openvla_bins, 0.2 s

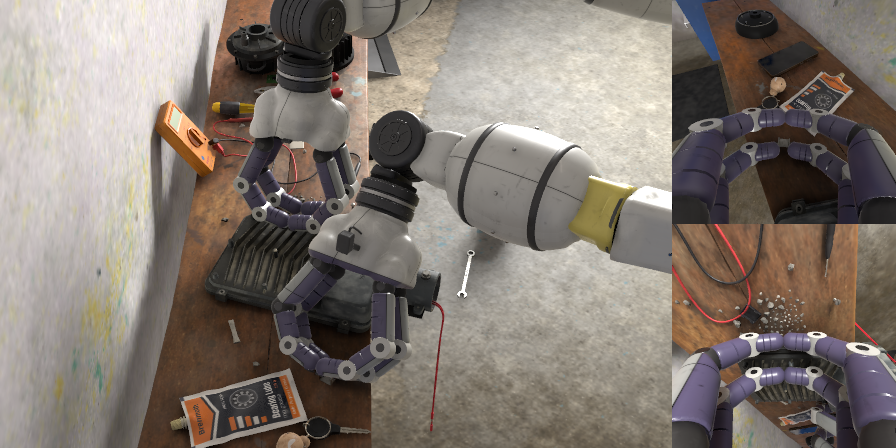R -67 -1 1488, -8 89 46, 94 22 -26, 0, tips 29 -12 210, 29 11 210, -29 11 208, -29 -11 208. L -19 208 1255, -35 94 -5, -88 -31 36, 0, tips 29 12 210, 29 -10 210, -29 -19 211, -29 19 211. Camera 1035, -2 -73 -68

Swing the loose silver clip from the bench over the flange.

128 128 128 128 128 128 0 128 128 128 128 128 128 128 128 128 128 128 128 123 120 123 131 137 132 0 128 128 128 128 128 128 128 128 128 128 128 128
